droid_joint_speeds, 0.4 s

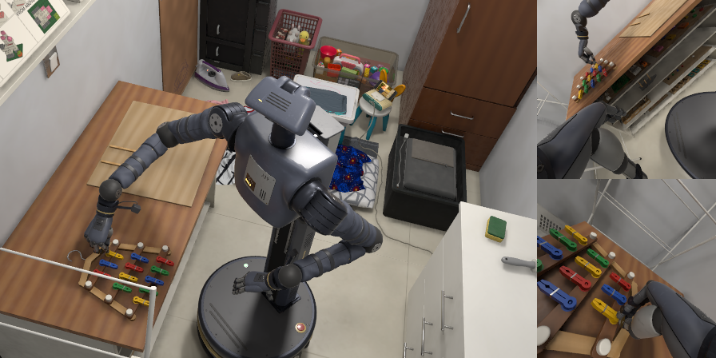R joints 15 48 -26 96 57 -52 -12, 520 -286 48, 1 1 -100, 85 53 2, 0, tips 15 41 124, 23 47 125, 6 49 125, -10 41 60, -21 40 55. L joints -45 10 -2 140 35 -71 -55, 197 139 35, 0 0 -100, -50 86 0, 96, tips 15 12 123, 21 -106 124, 4 -106 125, -13 -107 122, -28 -104 102. Torso joints 732. Base. Camera 871 747 1622, -49 -46 -74, -77 63 11

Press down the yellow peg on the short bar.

[0.05, 0.05, 0.05, 0.19, -0.01, -0.10, 0.13, 1.00, 0.000, 0.010, -0.002, -0.003, -0.002, -0.003, 0.000, 0.000, 0.000, 0.000, 0.000, 0.000, -0.002, 0.001, -0.002, -0.03, 0.01, 0.02, 0.00, 0.03, 0.03, -0.02, 0.00, 0.000, 0.000, 0.000, 0.000, 0.000, 0.000, 0.000, 0.000, 0.000, 0.000, 0.000, 0.000, 0.000, 0.000, 0.000, 0.001, -0.001, 0.000, -0.002]
